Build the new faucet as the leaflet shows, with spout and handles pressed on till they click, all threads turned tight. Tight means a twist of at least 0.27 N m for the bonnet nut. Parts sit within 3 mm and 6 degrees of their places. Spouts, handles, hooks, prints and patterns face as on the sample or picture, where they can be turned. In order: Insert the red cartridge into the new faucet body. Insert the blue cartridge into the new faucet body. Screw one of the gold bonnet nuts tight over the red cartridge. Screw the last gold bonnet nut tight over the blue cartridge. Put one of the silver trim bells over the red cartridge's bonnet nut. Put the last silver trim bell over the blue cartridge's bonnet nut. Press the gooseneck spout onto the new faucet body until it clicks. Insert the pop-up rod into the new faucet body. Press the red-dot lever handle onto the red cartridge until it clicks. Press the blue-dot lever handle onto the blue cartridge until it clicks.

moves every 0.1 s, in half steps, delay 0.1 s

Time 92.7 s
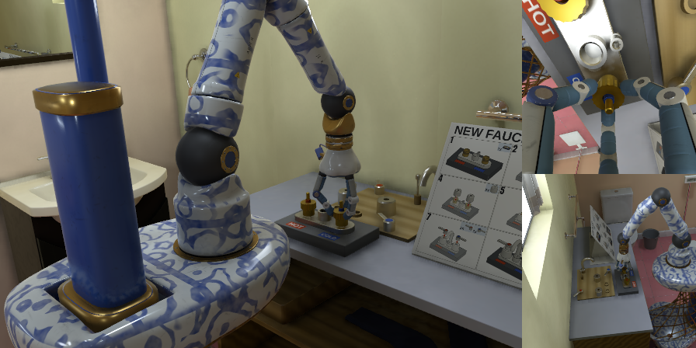C517 R541613535500600499595499468031t500477645i519512645m477512646e498486510

R500502500500612500500
R500502500500612500500
R498502499500612500500t500518492i477487487m527485485
R497502501502614501500
R496502500502612501500
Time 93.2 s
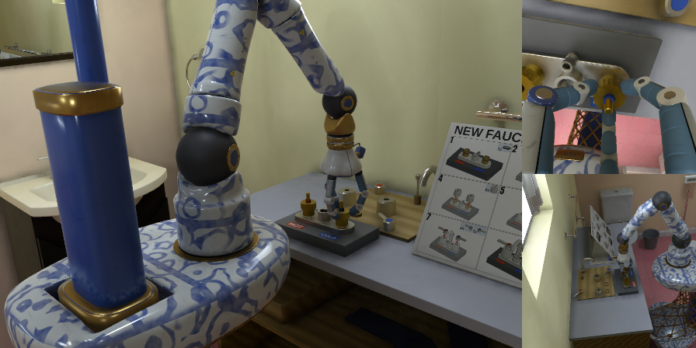C517 R541613535500600499518499402031t500478645i520512646m478514646e494487516

R496502500499612502500i475487486m526483484
R496504500499612502500e475514535
R496504500499612502500i473489486
R495502502499610502500
R495502502500588500500
